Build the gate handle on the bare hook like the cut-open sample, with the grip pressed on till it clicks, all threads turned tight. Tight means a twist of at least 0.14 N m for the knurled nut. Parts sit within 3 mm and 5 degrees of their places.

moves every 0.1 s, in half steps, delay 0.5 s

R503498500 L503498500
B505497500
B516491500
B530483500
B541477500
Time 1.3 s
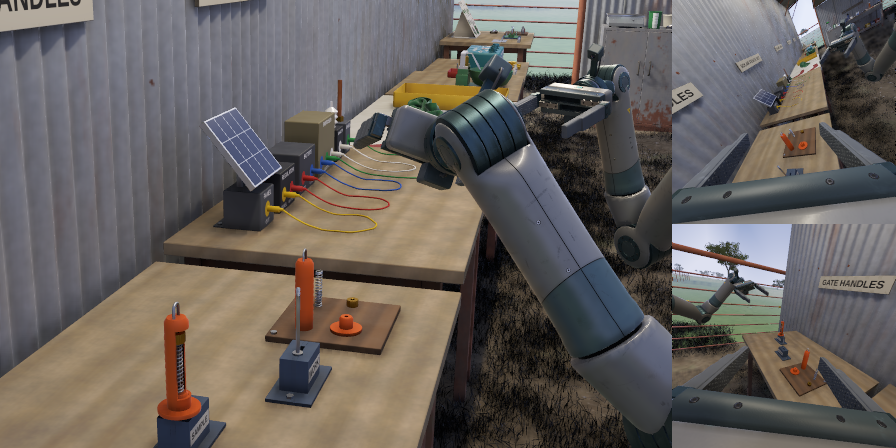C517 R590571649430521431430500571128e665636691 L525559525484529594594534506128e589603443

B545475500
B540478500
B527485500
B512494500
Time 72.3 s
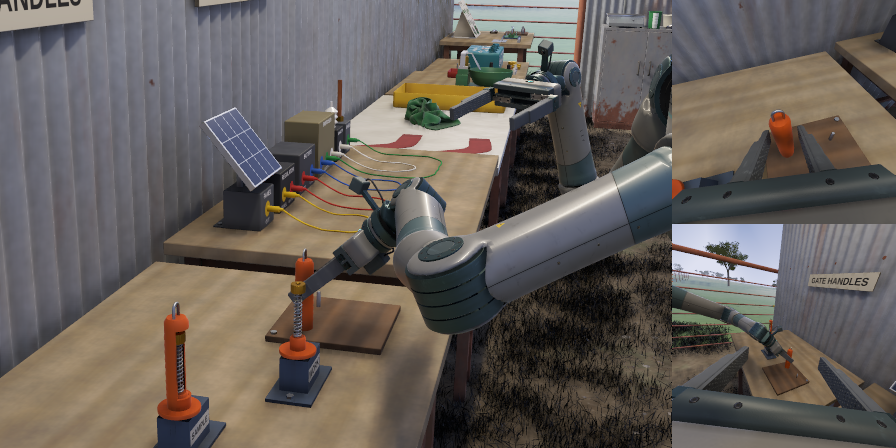C517 R570571666430521431430501571128e645636707 L487637607430567526535500594050e539593504

L501488498500500500490
L501472498
L501446496
L501422488
L502404468e485444473
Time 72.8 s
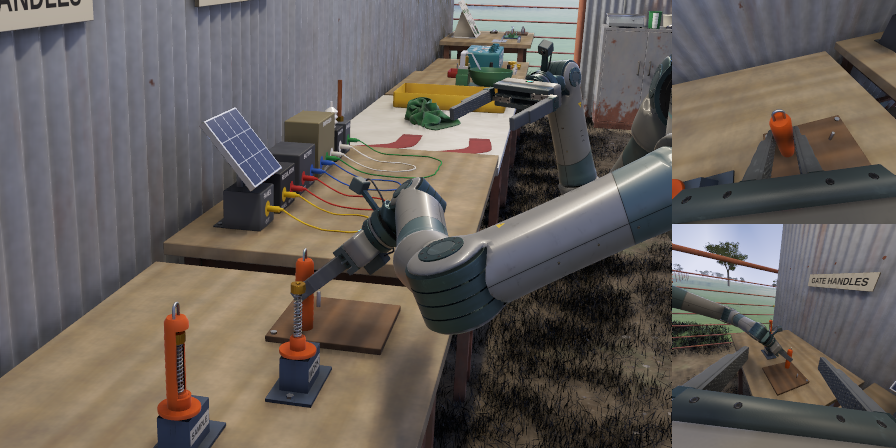C517 R570571666430521431430501571128e645636707 L487637606430567526535500594031e539593504

L501394443e489436451
L501394423e496432429
L499398409e505436418
L502402403e513438411
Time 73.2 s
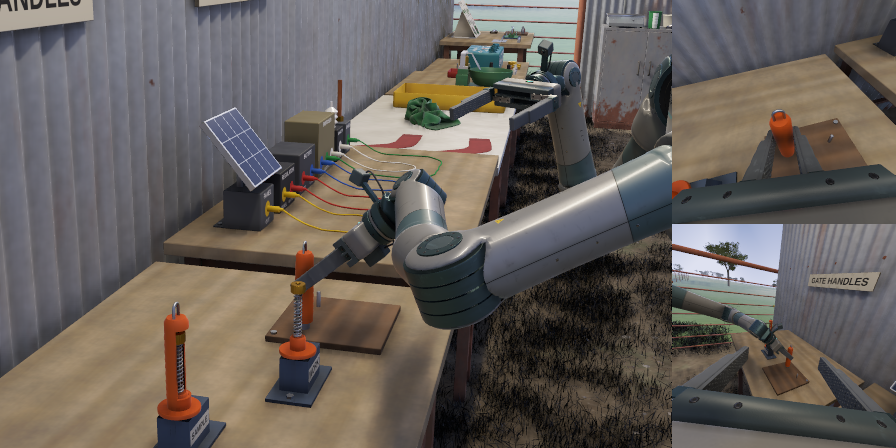C517 R570571666430521431430501571128e645636707 L487631606430567526535500594031e538590504

L500408399e519440409
L502416393e528442405
L501424387
L500434382
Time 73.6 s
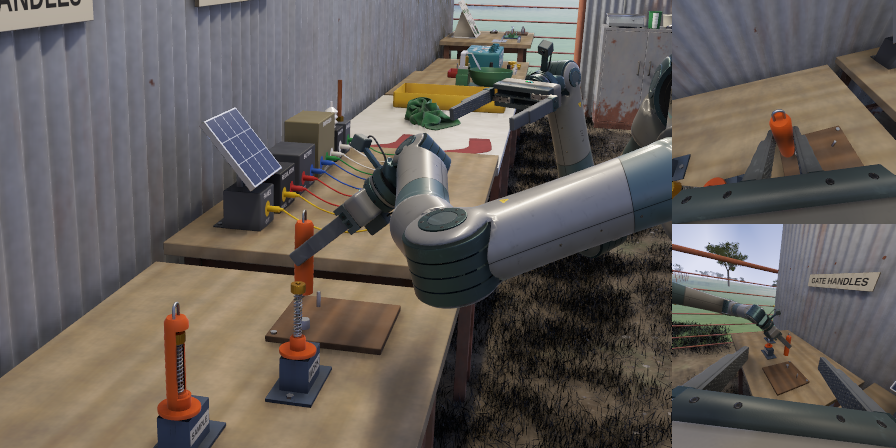C517 R570571666431521431430501571128e644636707 L487614596430567526535500594031e537580494

L500444379
L499460383
L502474396
L502496426
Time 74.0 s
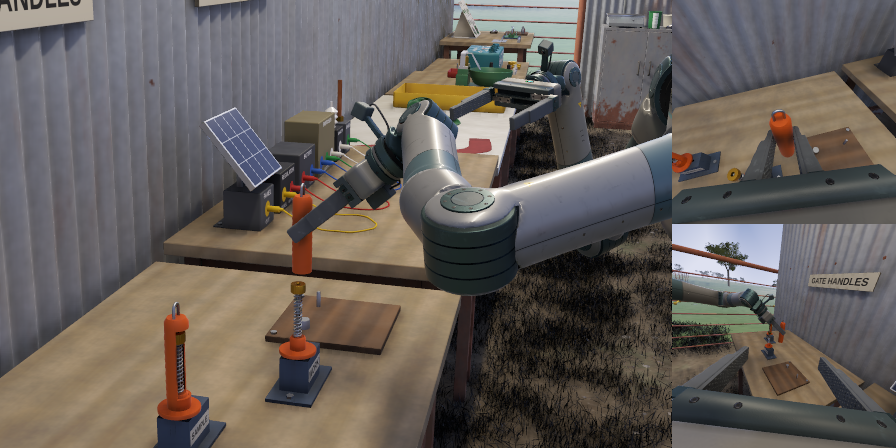C517 R570571666430521431430501571128e645636707 L487601581430567526535500594031e539572483

L503512457e529496462
Le513502483
L501510496
hold
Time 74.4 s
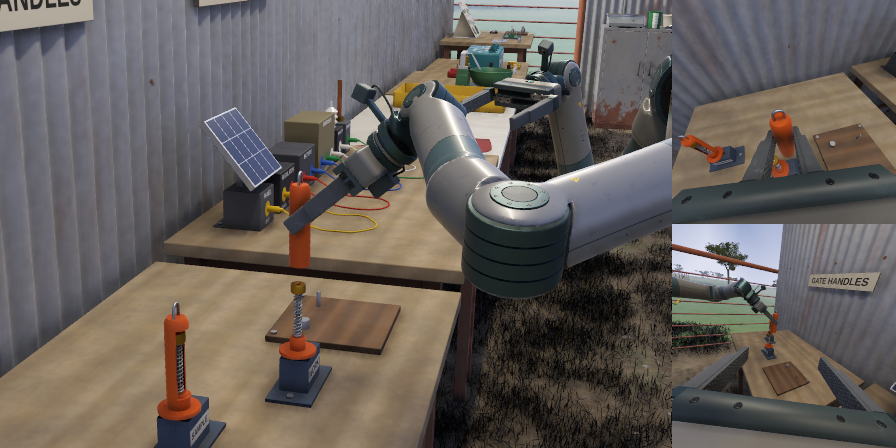C517 R570571666431521431430501571128e645636707 L487593562430567526535500594031e548566465

hold
hold
hold
hold
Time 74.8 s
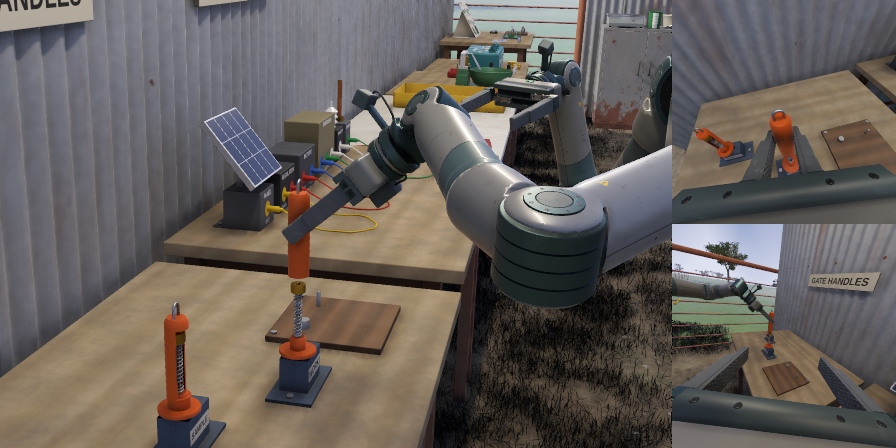C517 R570571666430521431430501571128e645636707 L487594555430567526535500594031e554565457

hold
L503498502
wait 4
L501506498
L502512501
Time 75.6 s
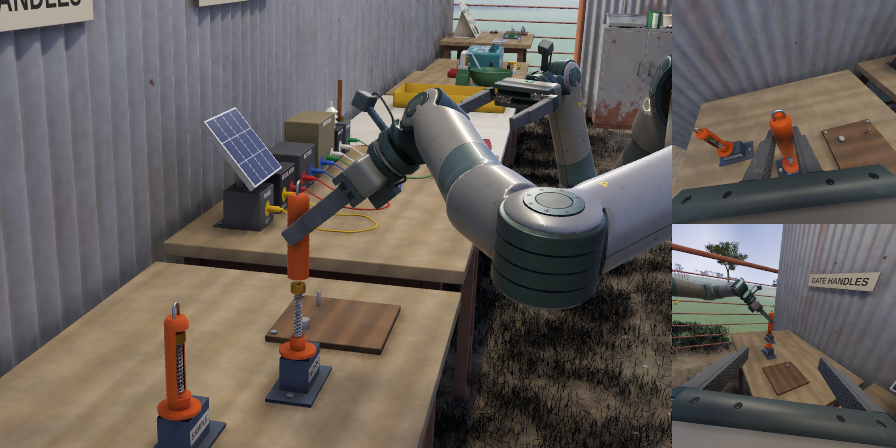C517 R570571666430521431430501571128e645636707 L487595555430567526535500594031e554565457

L502520501
L502524501
L503536500
L501552498
L503574500
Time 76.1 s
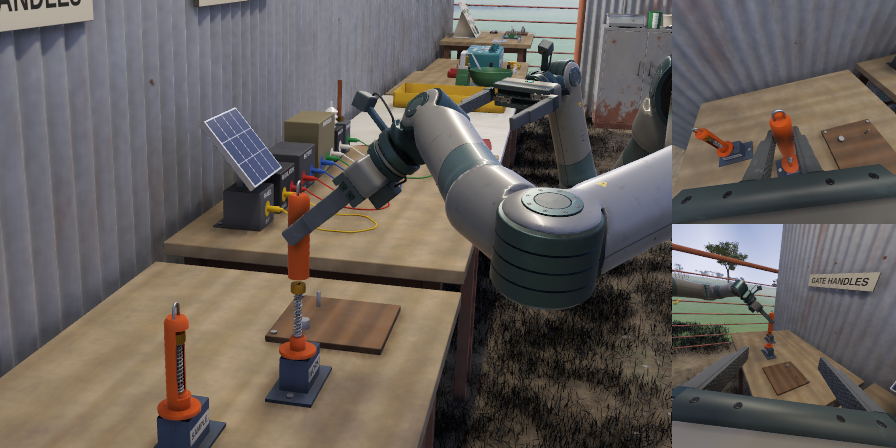C517 R570571666430521431430501571128e645636707 L487595555430567526535500594031e554565457

L501590498e512544501
L503590500e512544501
L503580500e512538497
L503564500e510532500
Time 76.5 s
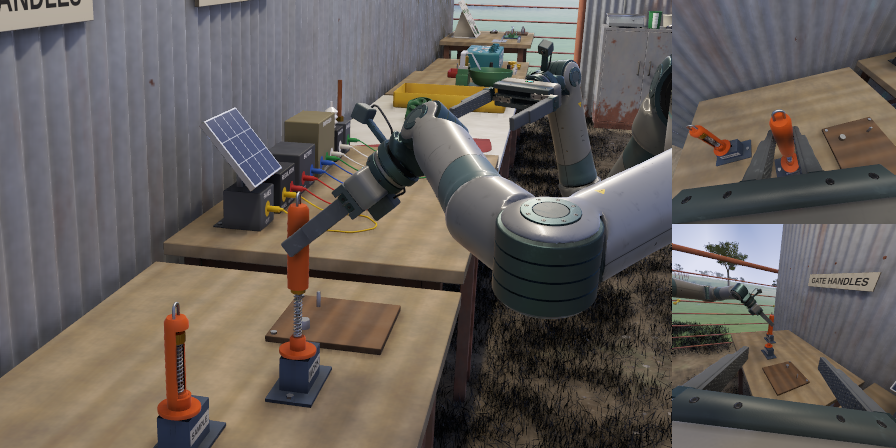C517 R570571666430521431430501571128e645636707 L486600556430567526534500594031e554568457

L503554500e509530502
L503548500e508528503
L503546500e506524502
L503542500
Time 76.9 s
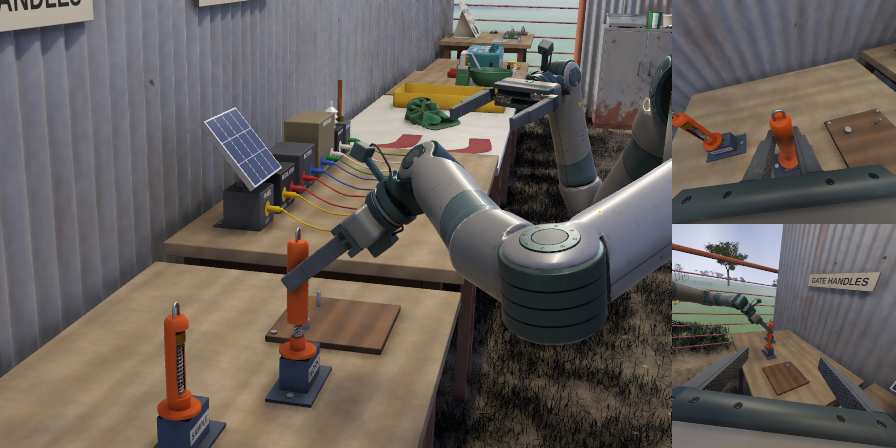C517 R570571666430521431430501571128e645636707 L486616556430567526535500594031e557576457

L503546500
L501546498
hold
L501546498
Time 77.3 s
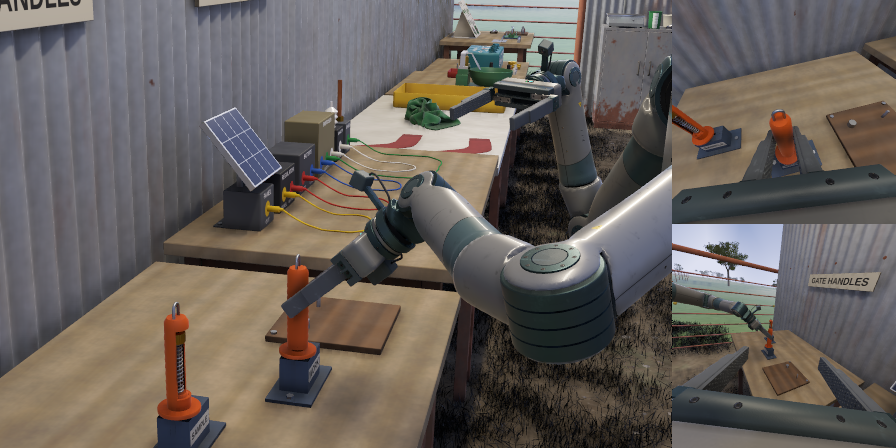C517 R570571666430521431430500571128e645636707 L486623556430566526535500594031e558580457

hold
hold
L501538498
L501528498
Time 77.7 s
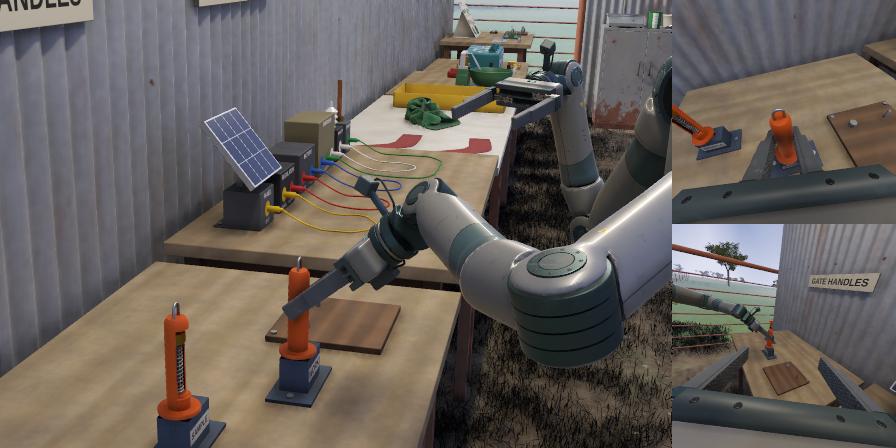C517 R571571666430521431430500571128e644636707 L487623555428564526535501594031e559581457

L501510498
L501494498
L503484500
L504476498
L506474499
hold
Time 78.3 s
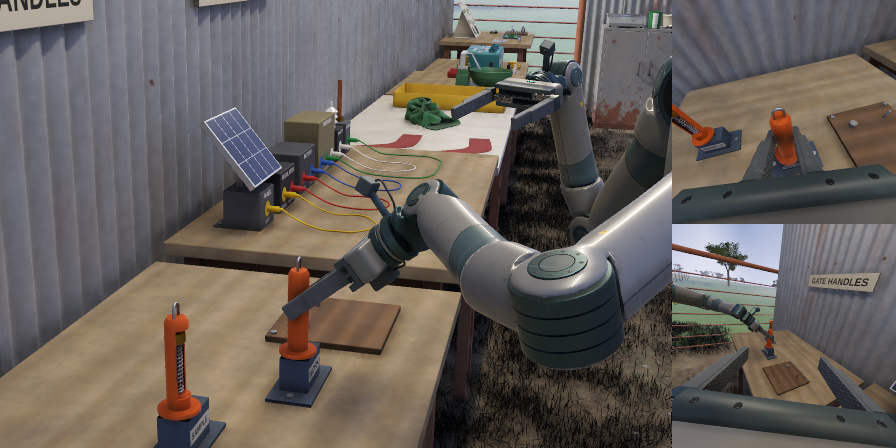C517 R570571666430521431430500571128e644636707 L487623556428564526535501594031e559581457

hold
hold
hold
L504506498
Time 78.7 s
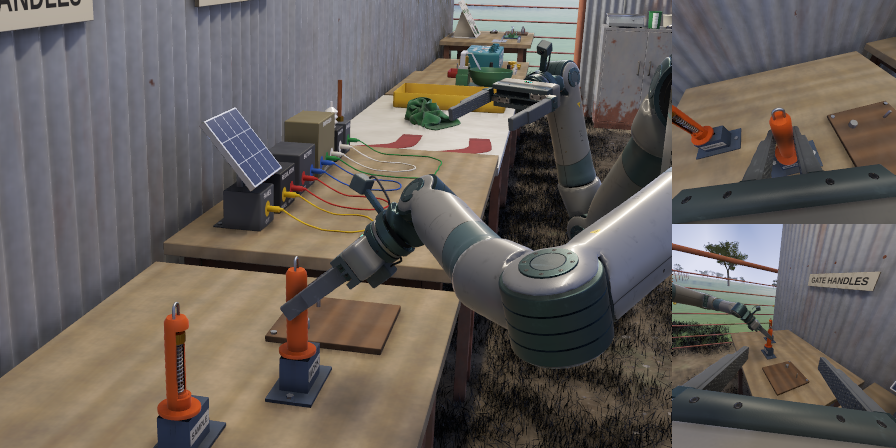C517 R569571666430521431430501571128e644636708 L486623556430567525534500594031e558580457

L504510498
L504516498
L504516498
hold
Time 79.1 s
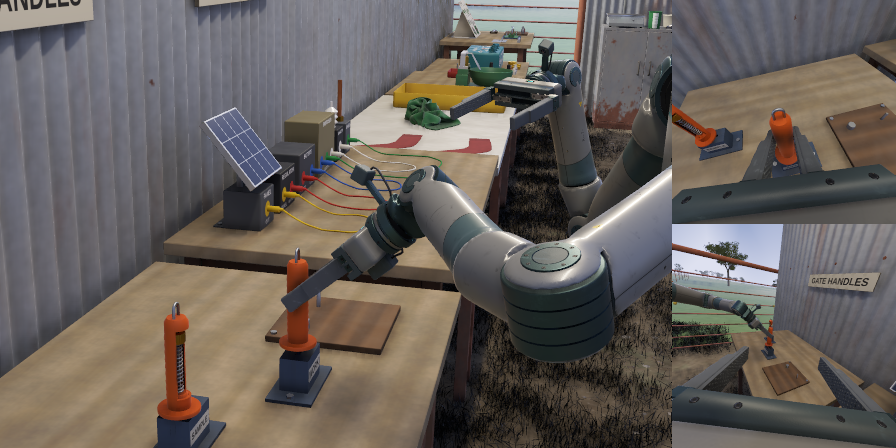C517 R570571666430521431430500571128e644636708 L486620556429566526534500594031e558579457

L504506501498500499528
hold
hold
hold
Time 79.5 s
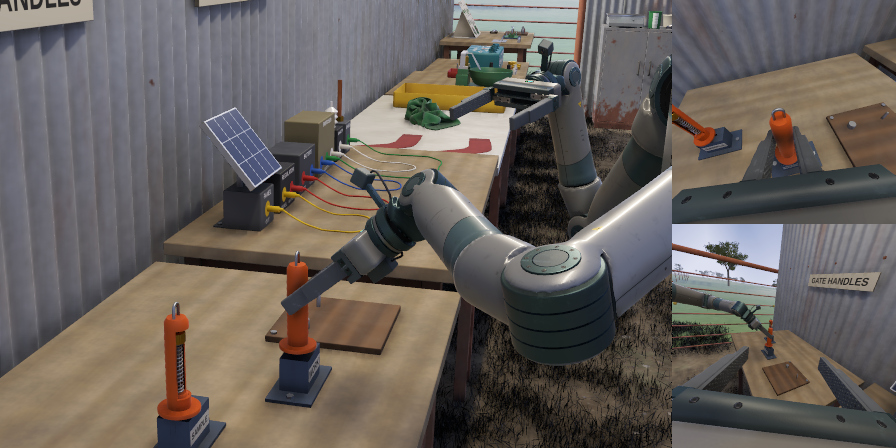C517 R570571666430521431430501571128e645636708 L486622555429566526534500594031e558580457

L501498498500500500531
L508492496e501492496
L519484492e505486486
L539470485e511480479
